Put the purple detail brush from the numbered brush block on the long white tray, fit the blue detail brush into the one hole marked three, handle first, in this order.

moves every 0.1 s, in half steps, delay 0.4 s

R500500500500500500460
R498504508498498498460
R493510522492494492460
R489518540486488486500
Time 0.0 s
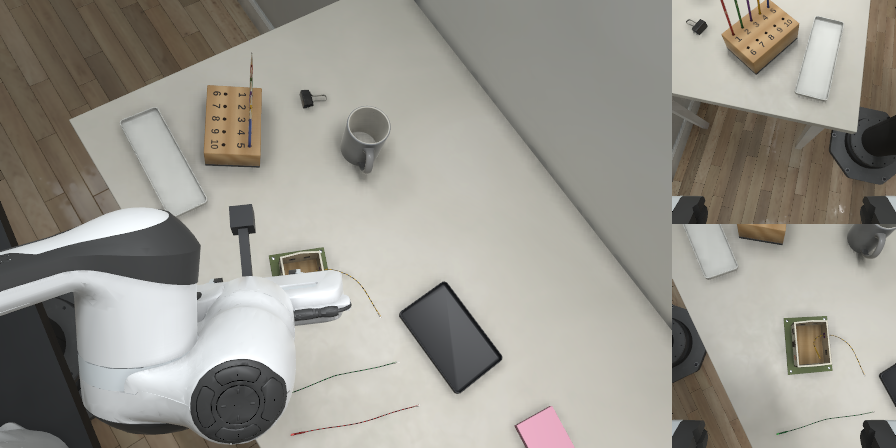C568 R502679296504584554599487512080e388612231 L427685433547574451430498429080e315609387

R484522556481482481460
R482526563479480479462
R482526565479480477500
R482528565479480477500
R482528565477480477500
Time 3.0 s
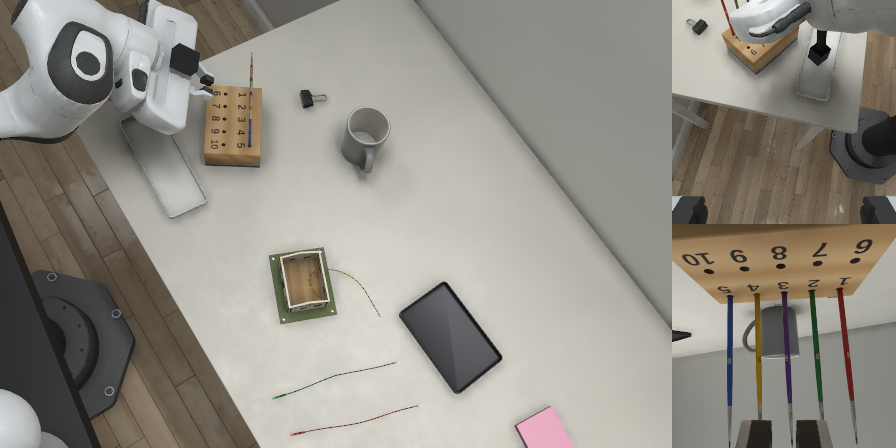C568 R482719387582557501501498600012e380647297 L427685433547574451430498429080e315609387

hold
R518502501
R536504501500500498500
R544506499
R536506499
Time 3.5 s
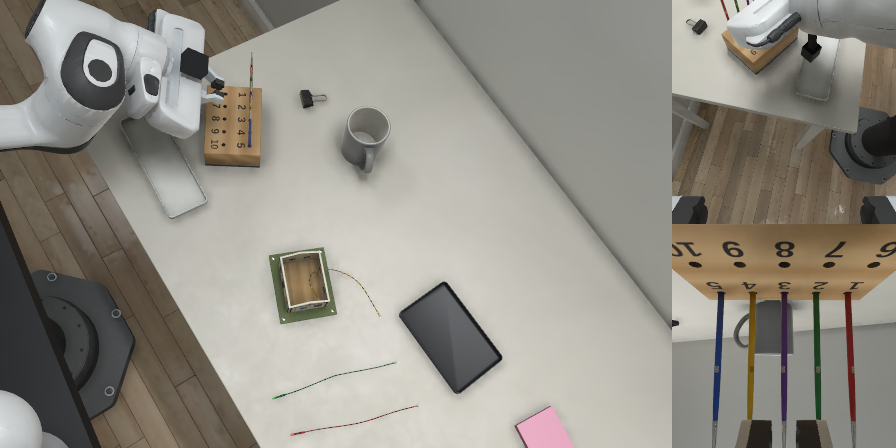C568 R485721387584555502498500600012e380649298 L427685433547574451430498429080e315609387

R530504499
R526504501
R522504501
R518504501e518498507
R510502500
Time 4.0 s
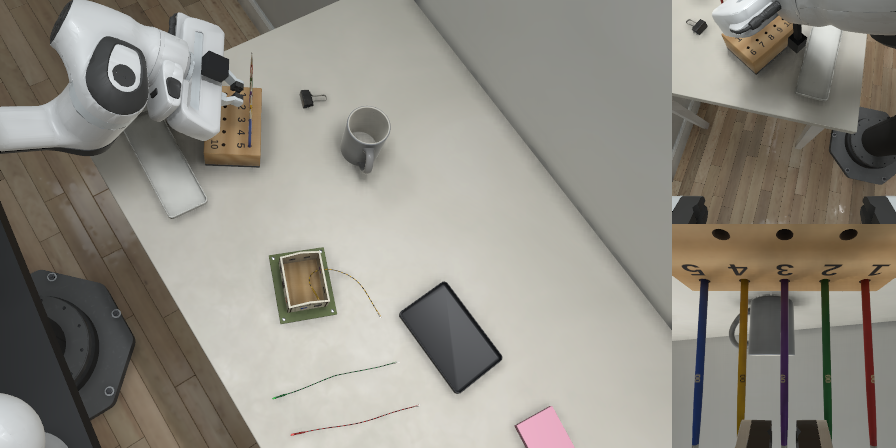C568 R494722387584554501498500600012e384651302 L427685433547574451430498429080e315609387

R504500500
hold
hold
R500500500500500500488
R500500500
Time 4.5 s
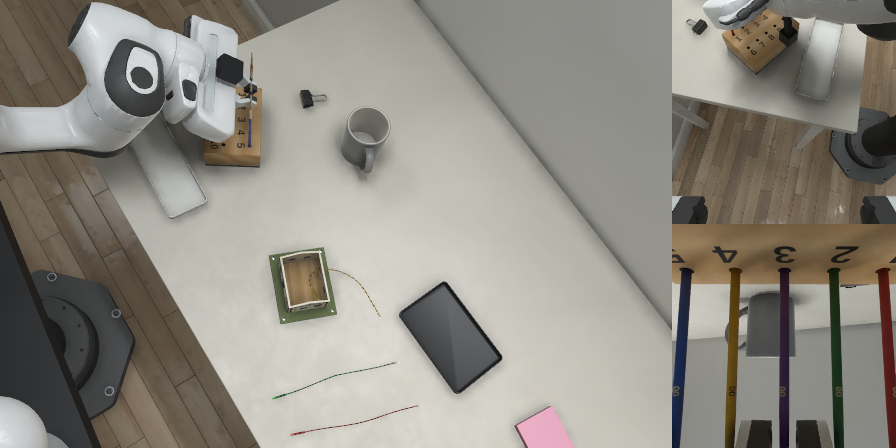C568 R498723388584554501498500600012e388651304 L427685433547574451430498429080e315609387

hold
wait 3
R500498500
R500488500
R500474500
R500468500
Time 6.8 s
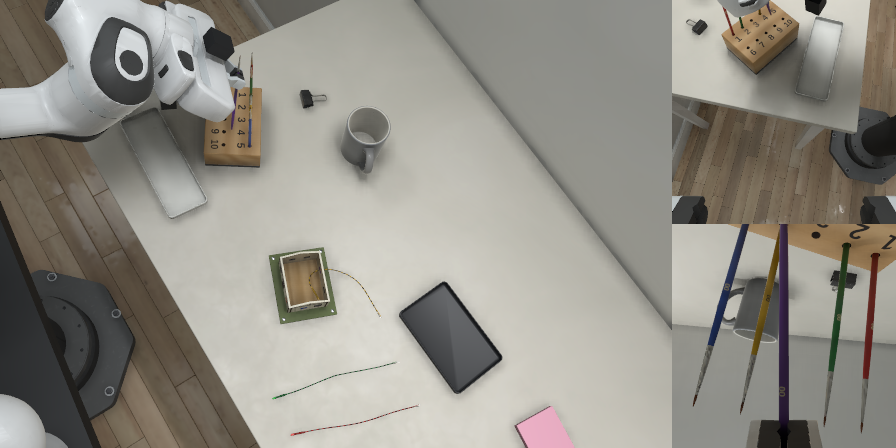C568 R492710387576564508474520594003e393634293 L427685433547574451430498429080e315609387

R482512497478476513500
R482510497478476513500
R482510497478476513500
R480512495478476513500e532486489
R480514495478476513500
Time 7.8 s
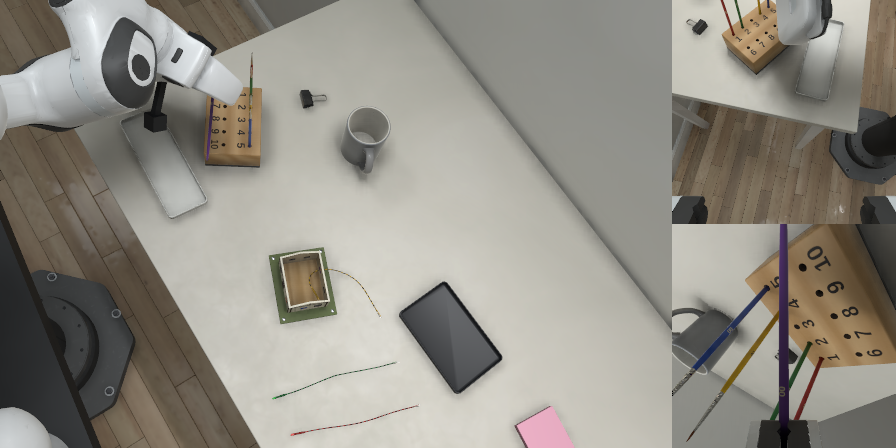C568 R482717385555583506428543555003e409624286 L427685433547574451430498429080e315609387

R474524493476476513500
R474526493476476513500e496510512
R474526493478476513500e492510514
R472526493478476511500e492512514
R472530491478476511500e487514516
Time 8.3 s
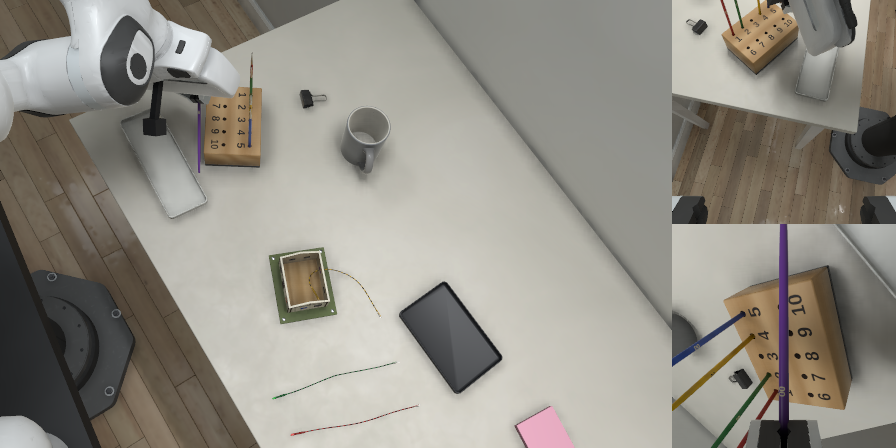C568 R475723383543590497412542523003e413624287 L427685433547574451430498429080e315609387

R470532491478476511500e483518517
R470530491478478511500e483518519
R470530491476478513500e487520520
R470530491476476513500e483522519
R472530493478476511500e483522519
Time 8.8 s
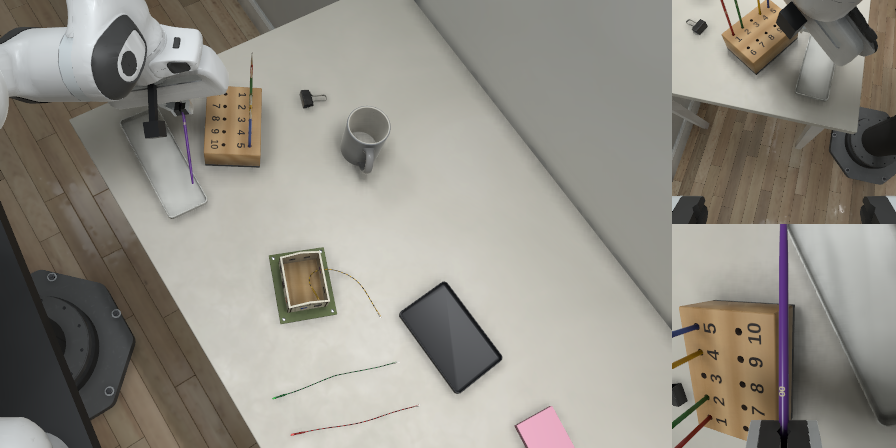C568 R469730381535593486406534495003e410627290 L427685433547574451430498429080e315609387

R470532491478476511500e489522518
R470532491478476511500e487522518
R472528491480478511500e483524517
R474524493482482509500e485522516
R484518495486486508500e490518512
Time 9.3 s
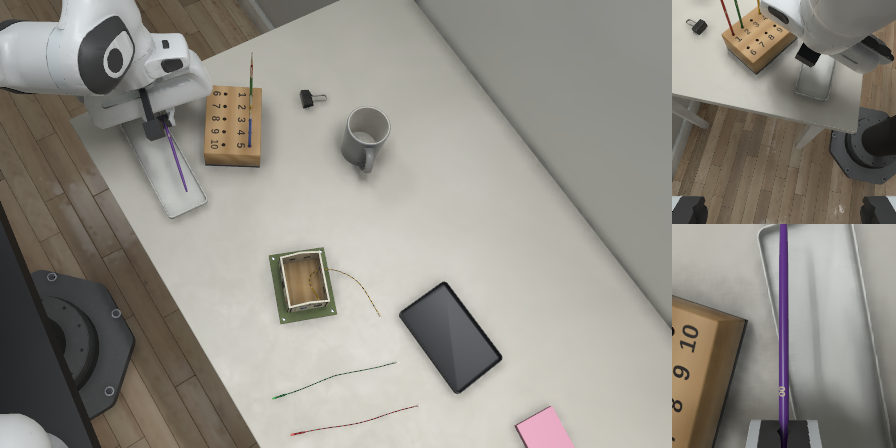C568 R460738378528592473408519467003e406632295 L427685433547574451430498429080e315609387

R490514496492490506500e492514510
R494506498496496502500
hold
R500500500500500500500
R500500500
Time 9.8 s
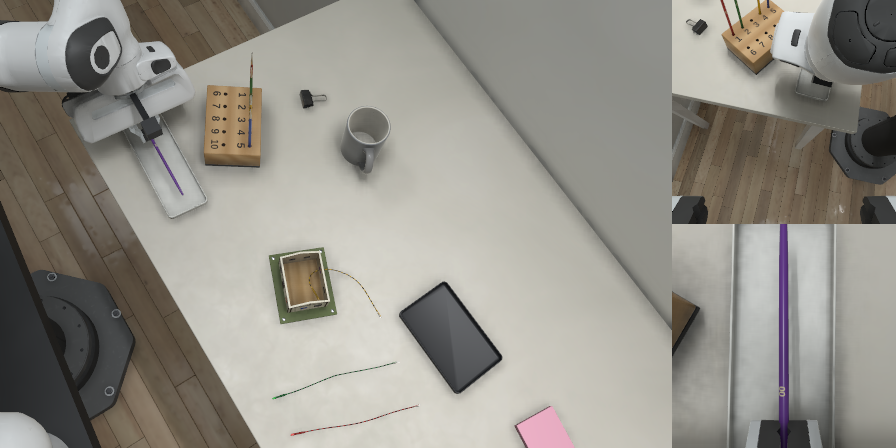C568 R454745376526588461415502447003e403638300 L427685433547574451430498429080e315609387

R500502500
R500512500
R500526500
R500530500
R500526500
R500518502
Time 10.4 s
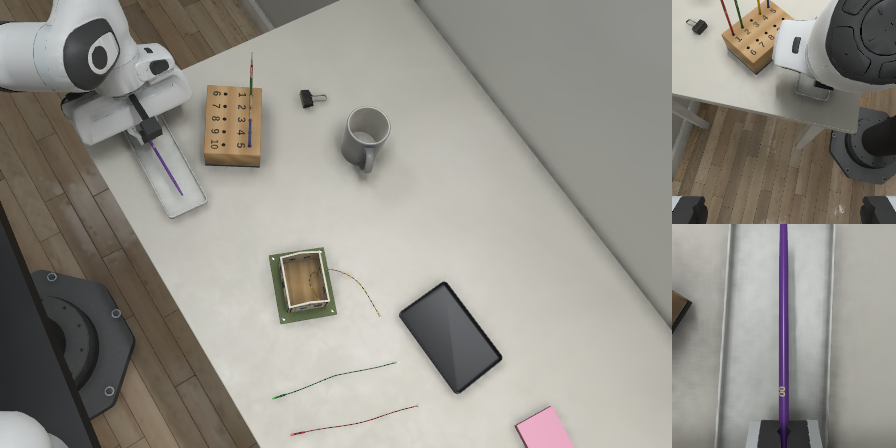C568 R453746376526588460416500446003e402639300 L427685433547574451430498429080e315609387

R500514500
hold
hold
hold
R500500500500500500510
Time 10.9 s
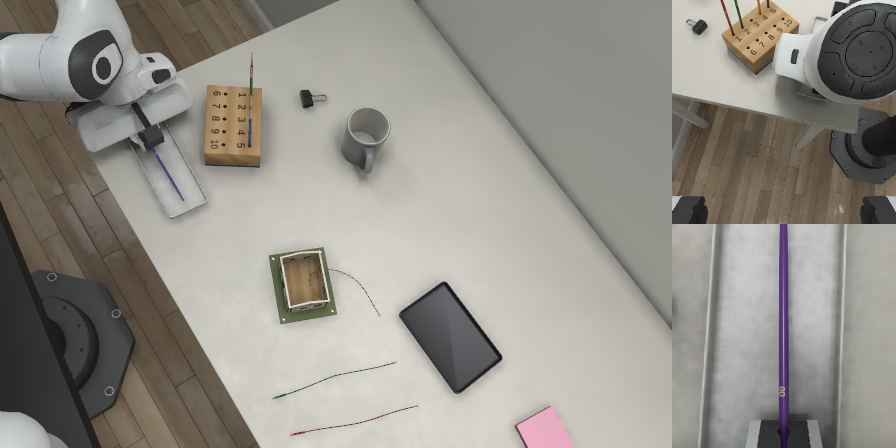C568 R453753376526588460416500446003e401642303 L427685433547574451430498429080e315609387

R500500500500500500509
hold
hold
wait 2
R502488500
R502466500498498500500
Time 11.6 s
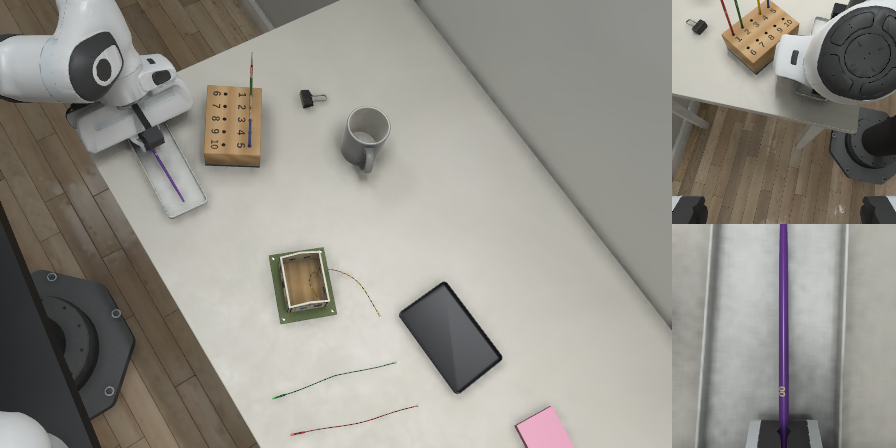C568 R453754376526588460416500446009e401643303 L427685433547574451430498429080e315609387

R508452500496492494500
R518454499493486484500
R528466497487480478500
R532478497485478473500e482506499
R532486497485476473500
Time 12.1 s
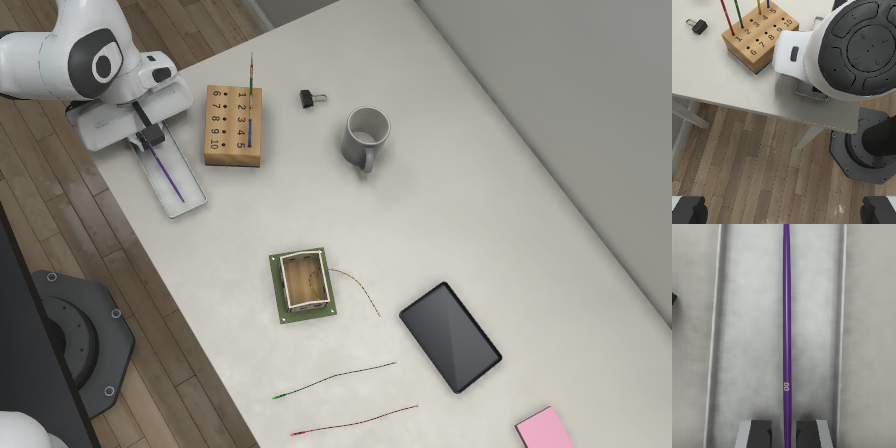C568 R453750376526588460416500445012e401641302 L427685433547574451430498429080e315609387

R532486497487476474500
R530488497487478474500
R530488497485476473500
R530486499485476473500
R528486497487476474500
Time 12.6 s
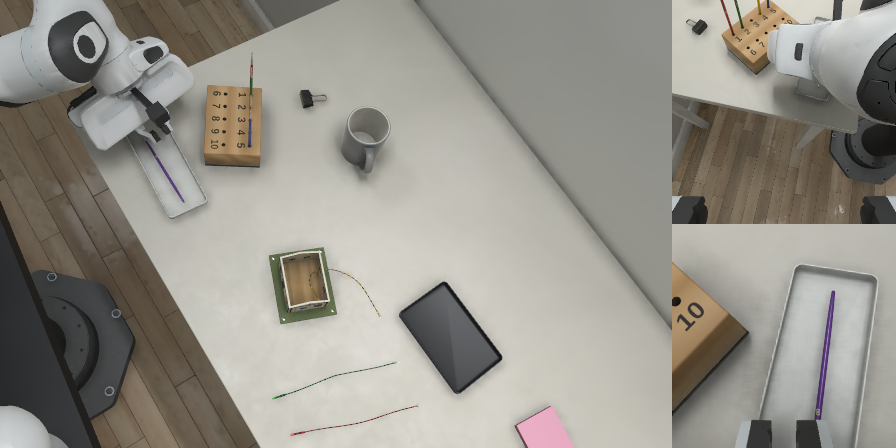C568 R460741376550576459429509430012e397641300 L427685433547574451430498429080e315609387

R528488497487476474500
R528488499487478474500
R528488501487478474500
R526488499487476474500
R526488499487476474500
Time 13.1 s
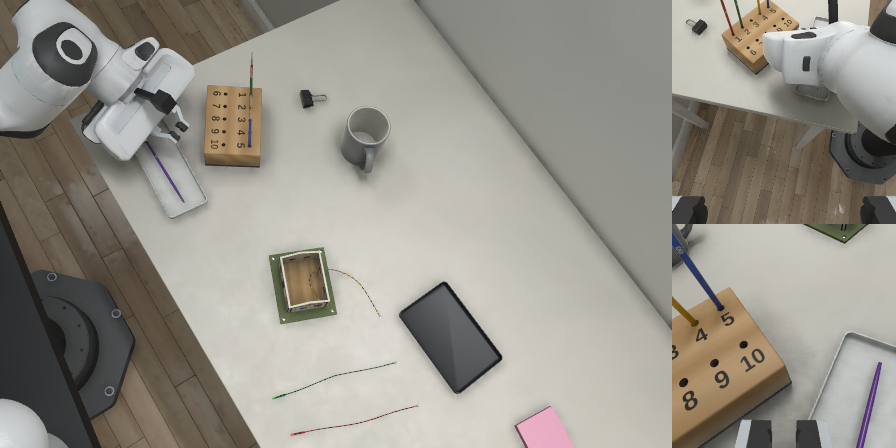C568 R469737375575556464449514415012e389644300 L427685433547574451430498429080e315609387

R526488499487476474500e474522499
R526488499487476474500
R526488499487478474500
R526488499487478476500
R530486499487480478500
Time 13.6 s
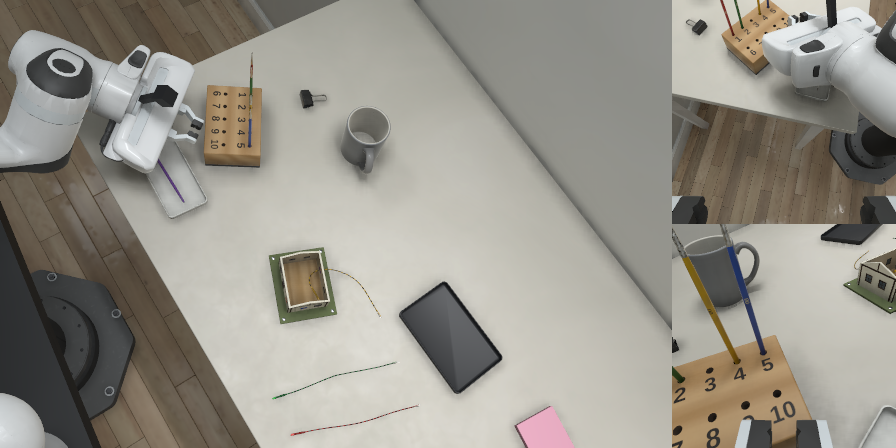C568 R476734375592531478473512404012e381650300 L427685433547574451430498429080e315609387

R532486497491484482500
R532488499494488488500
R526490499496494492500
hold
R500500500
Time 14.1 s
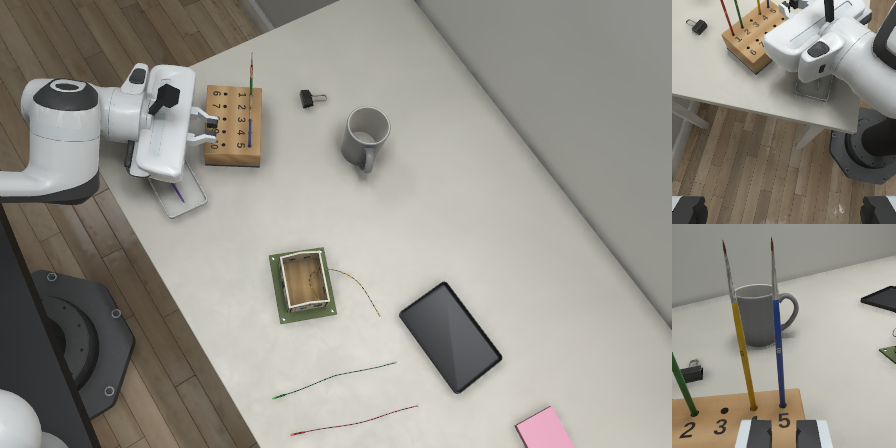C568 R485730374600505498497502400012e373660300 L427685433547574451430498429080e315609387

hold
hold
R518500501
R534500501500498500500
R540500499
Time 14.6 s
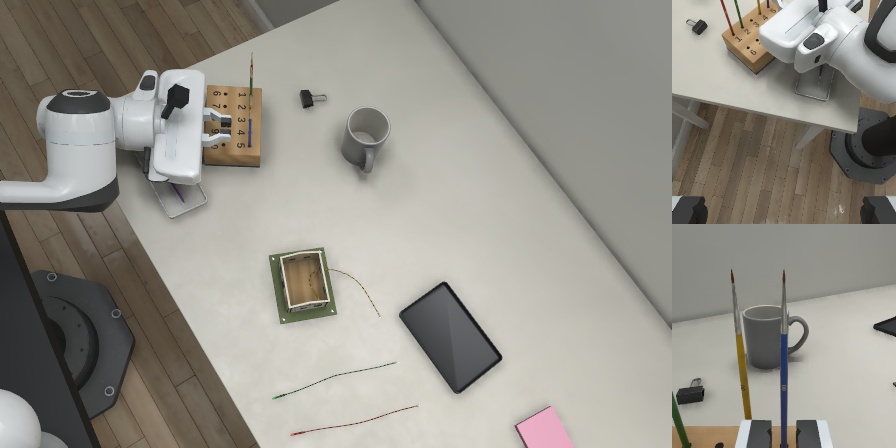C568 R489728374600500502502500400012e373662301 L427685433547574451430498429080e315609387

R530500501
R524498501
R520500501
R512500500
hold
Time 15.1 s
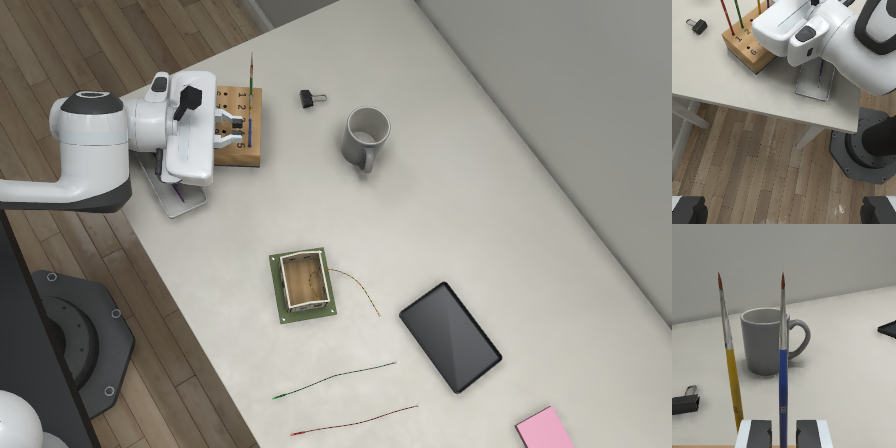C568 R495728374600500502502500400012e376664303 L427685433547574451430498429080e315609387

hold
R500500500
R500500500500500500488
hold
R500500500
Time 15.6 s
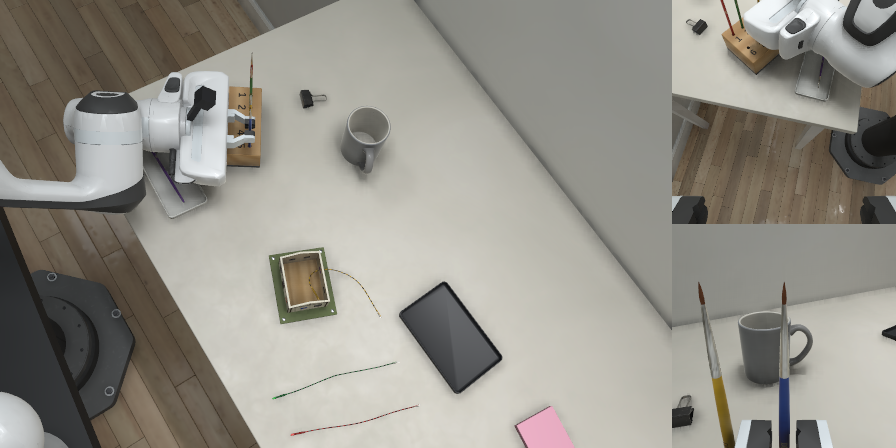C568 R499728375600500502502500400012e378665305 L427685433547574451430498429080e315609387

hold
hold
hold
R500498500
R500488500
R500476500
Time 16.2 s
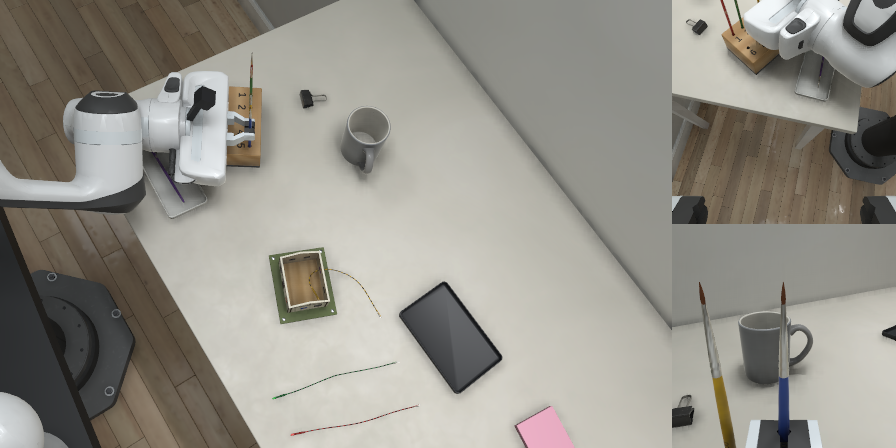C568 R499728375600500502502500400003e378665305 L427685433547574451430498429080e315609387

R500470500
R500468500
R500464500
R498462500
R490462500e498470486
R482468501
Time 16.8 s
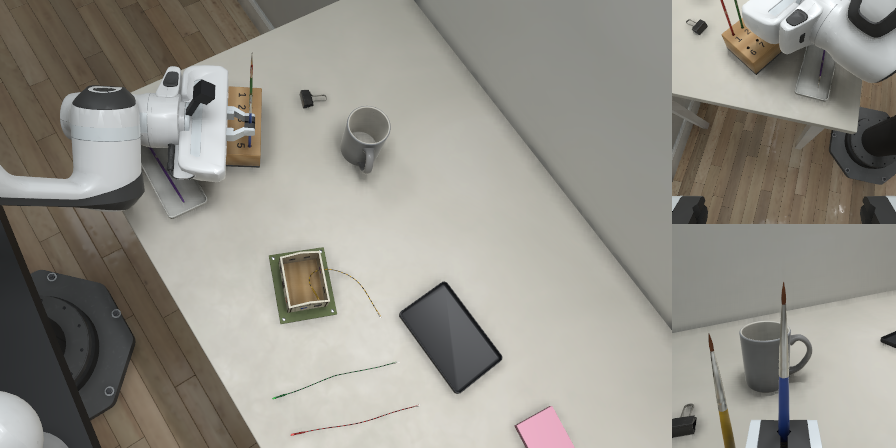C568 R499723375600500503503500400003e377663304 L427685433547574451430498429080e315609387

R477482515
R479496529
R487504542
R497506546
R507506542
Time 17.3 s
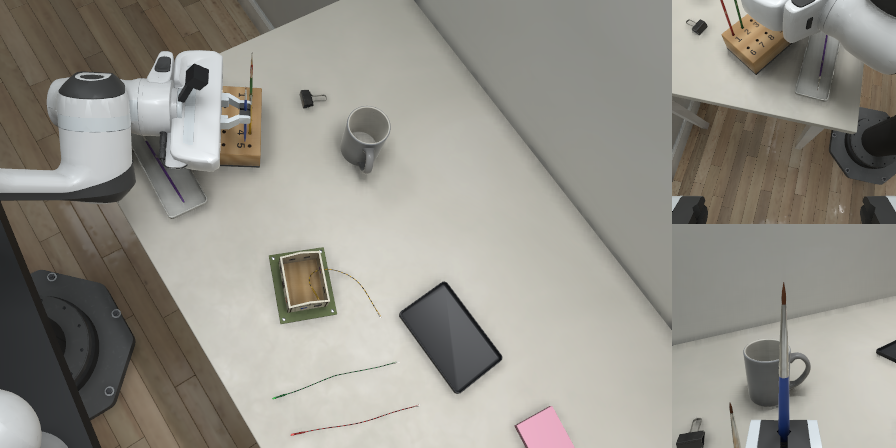C568 R496714375600500503503500400003e376655300 L427685433547574451430498429080e315609387

R515510533
R521512519
R524512507
hold
hold
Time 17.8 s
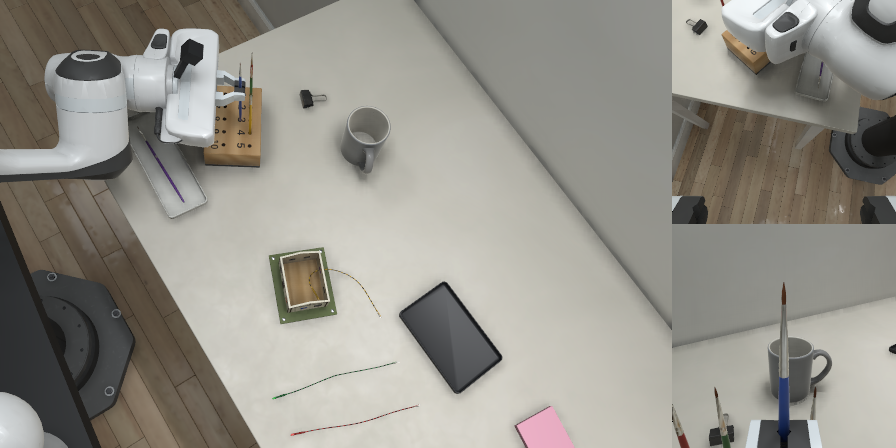C568 R495715386600500502502500400003e379658303 L427685433547574451430498429080e315609387

R500500500
R502500500
hold
hold
R498500500
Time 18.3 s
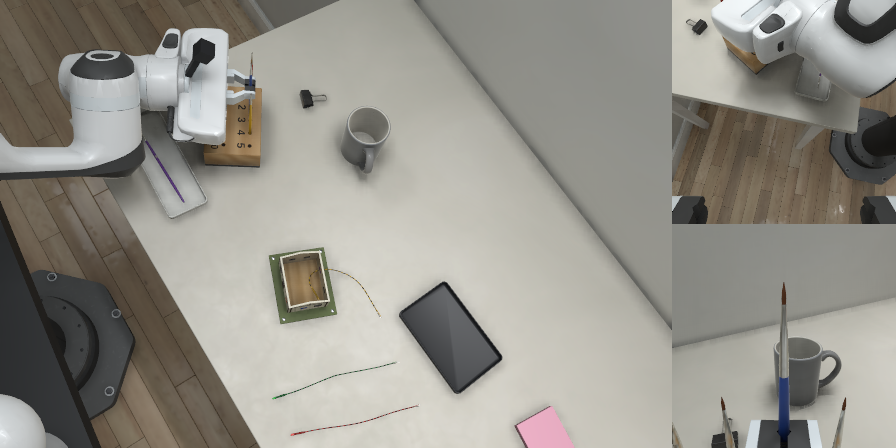C568 R498716388600500503503500400003e382661306 L427685433547574451430498429080e315609387

hold
hold
hold
hold
R500504502
R500510502
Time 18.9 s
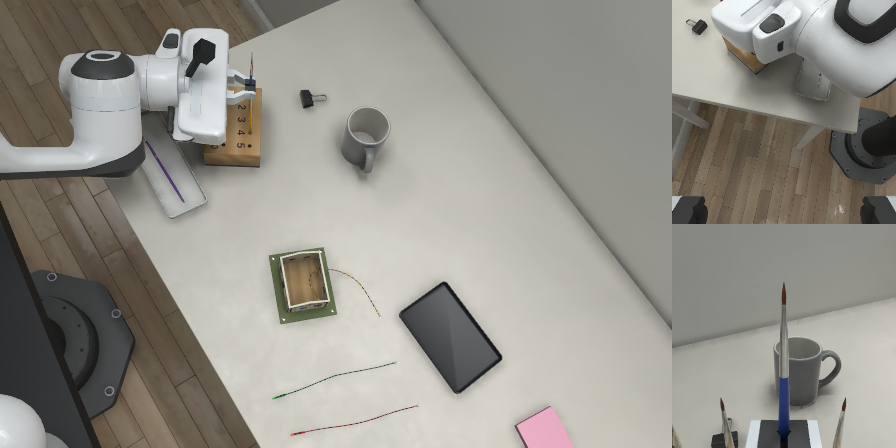C568 R499716387600500502502500400003e382661306 L427685433547574451430498429080e315609387

R500512500
R500510498
R500510500
R500512500
R500512500
R500512500
R500512500
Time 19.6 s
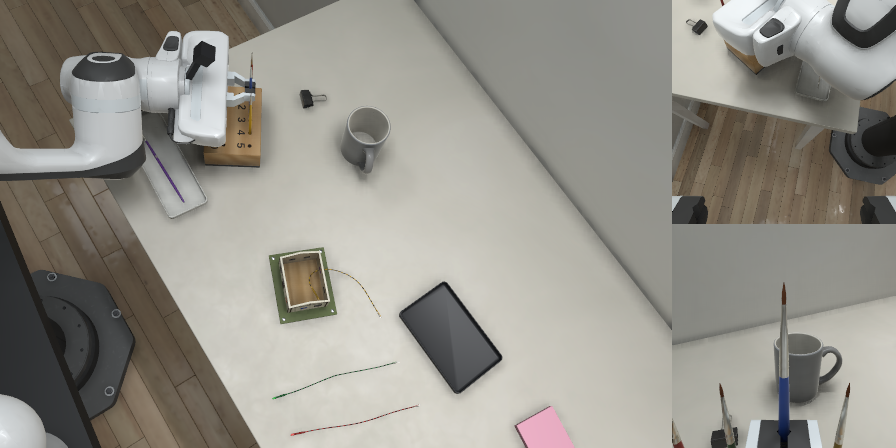C568 R499719388600500502502500400003e382662306 L427685433547574451430498429080e315609387

R500512500
R500512500
R500512500
R500510500
R500510500
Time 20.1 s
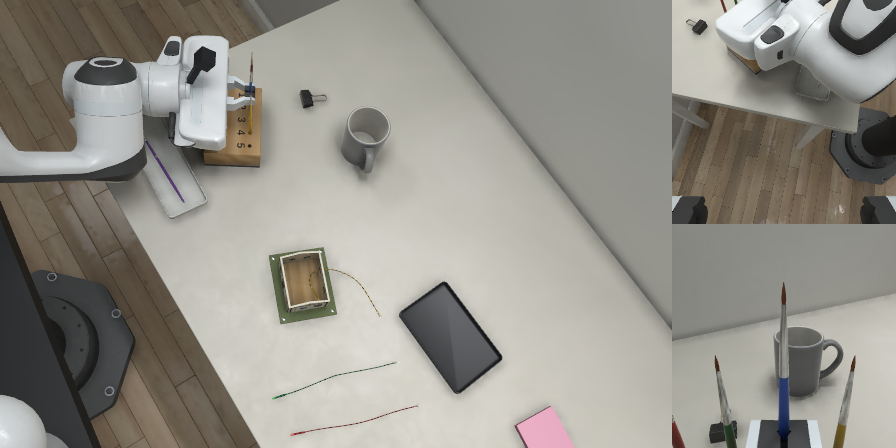C568 R499722388600500502502500400003e383664307 L427685433547574451430498429080e315609387

R500512500
R500512500
R500510500
R500510500
R500510500
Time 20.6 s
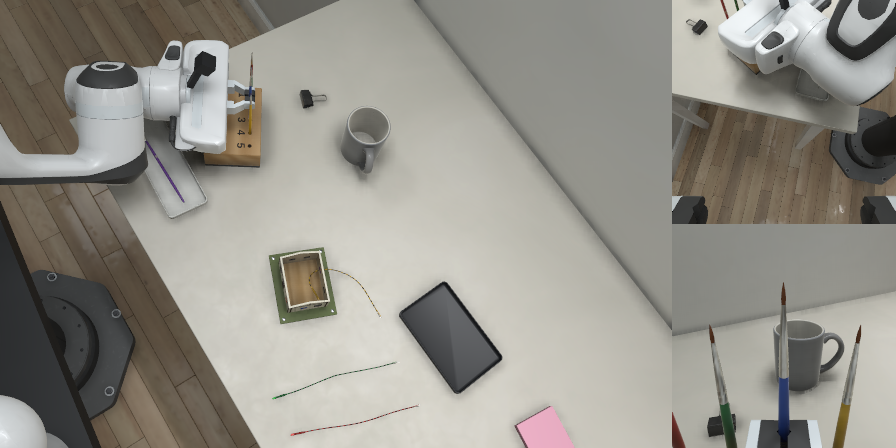C568 R499725388600500502502500400003e383666308 L427685433547574451430498429080e315609387

R500508500
hold
hold
R500502500500500500510
R500502500500500500509
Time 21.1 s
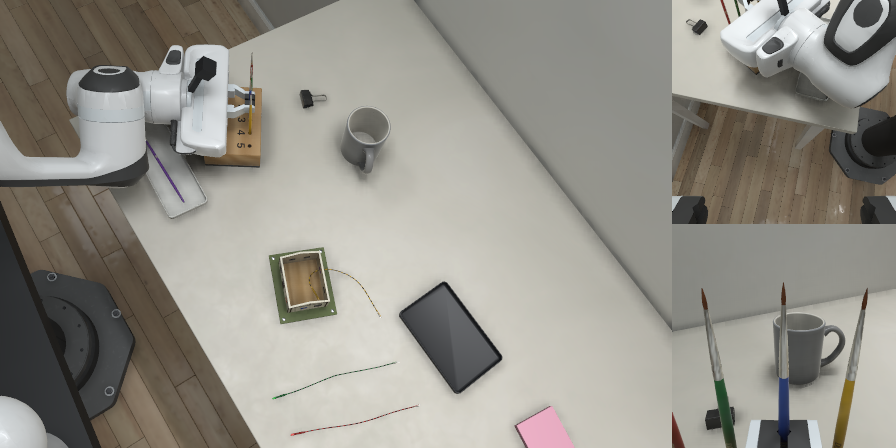C568 R499728388600500502502500400003e383668308 L427685433547574451430498429080e315609387

hold
hold
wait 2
R492498500
R480498499
R464498501
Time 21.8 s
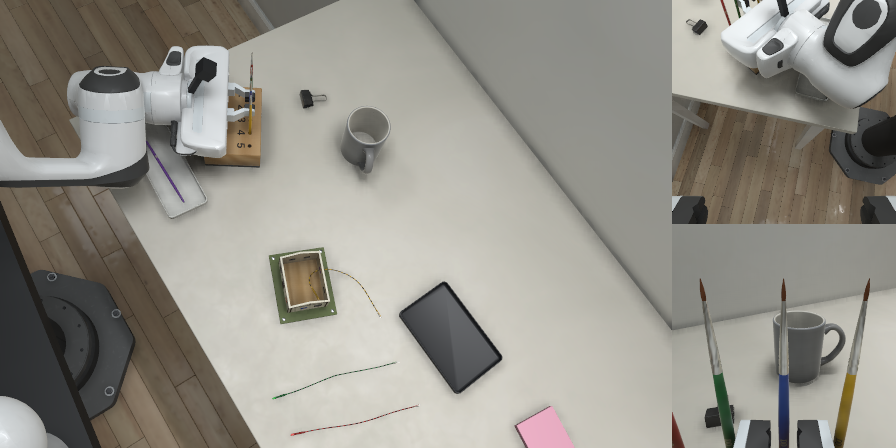C568 R499729388600500502502500400013e383668308 L427685433547574451430498429080e315609387

R454496501
R452492498e481480483
R460490499
R474492499
hold
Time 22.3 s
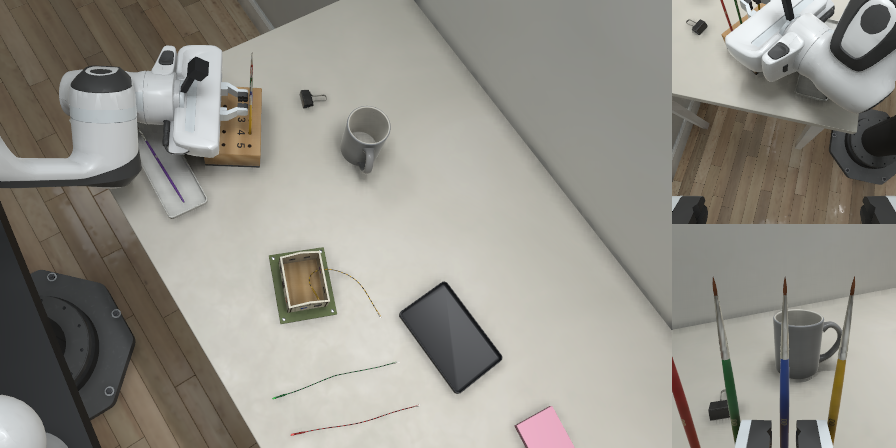C568 R494728388600500502502500400012e381667307 L427685433547574451430498429080e315609387

R498500500
hold
hold
hold
hold
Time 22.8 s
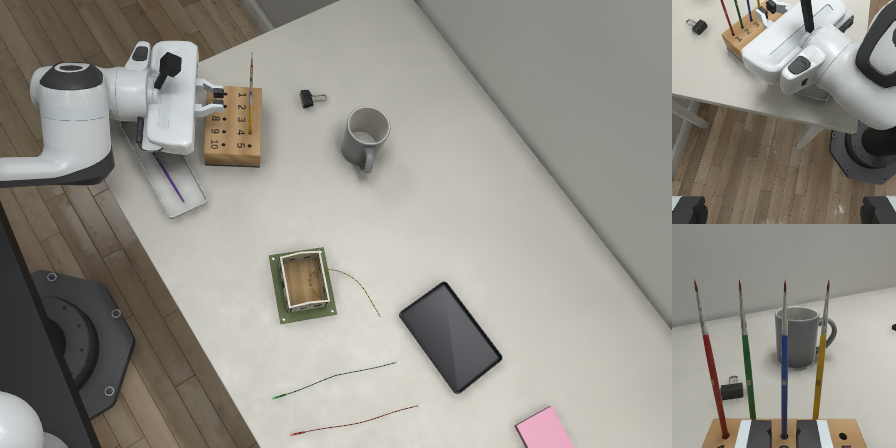C568 R485726387600500503503500400012e377664304 L427685433547574451430498429080e315609387

R502500500
hold
R502500500
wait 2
R490494500500500506540
R478484499500500514540
R464474501499500522540
R456470499499500528540
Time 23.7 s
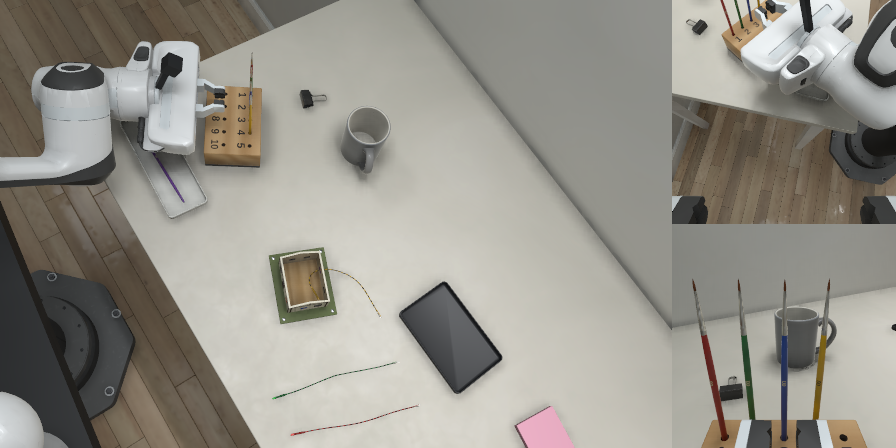C568 R486727387600500502502500400012e377664304 L427685433547574451430498429080e315609387

R448466498499500532540
R448464500501502532527
R454468501501502530500
R460474499499502526500
R472480499499500520500
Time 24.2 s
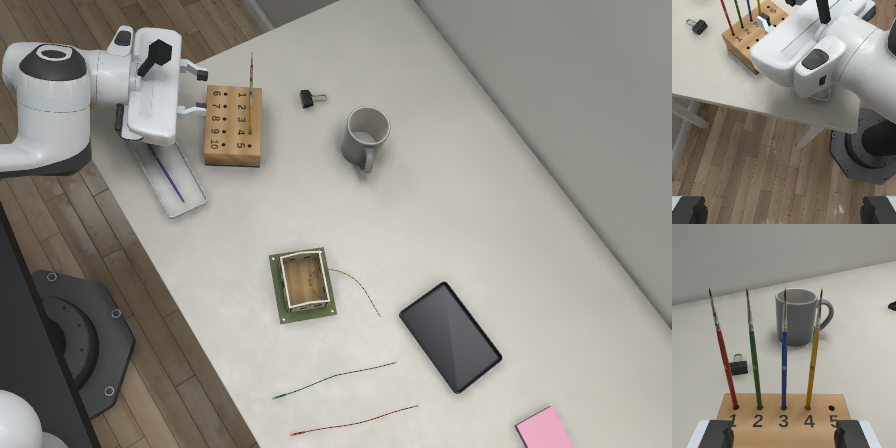C568 R477721387598518503503500400063e378652299 L427685433547574451430498429080e315609387

R480486501500500512500
R490494500500502506500
hold
R500500500
hold
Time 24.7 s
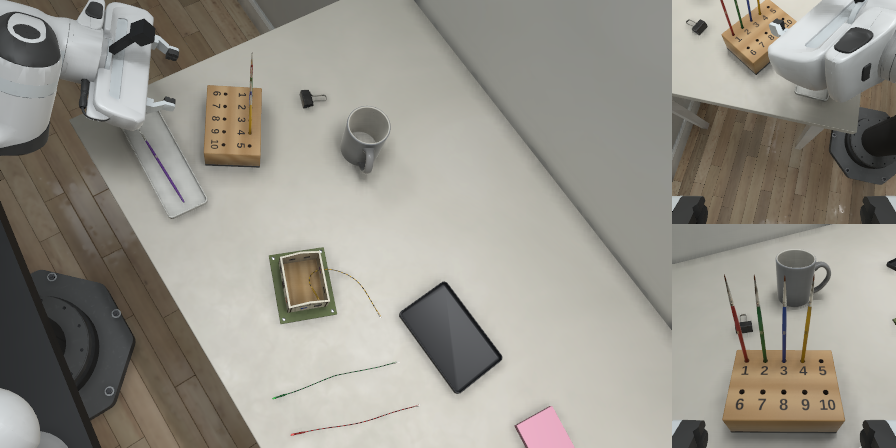C568 R467713387591540502503500400080e384635289 L427685433547574451430498429080e315609387

hold
hold
hold
hold
hold
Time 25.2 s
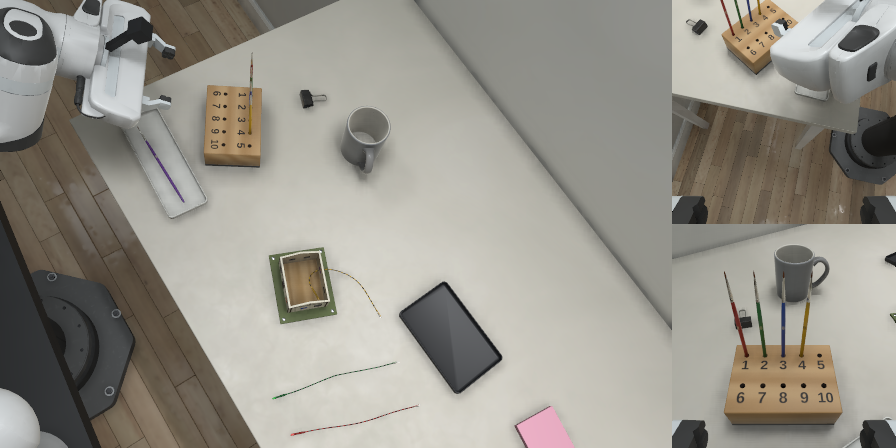C568 R465713387591542502502500400080e384634288 L427685433547574451430498429080e315609387

hold
hold
hold
hold
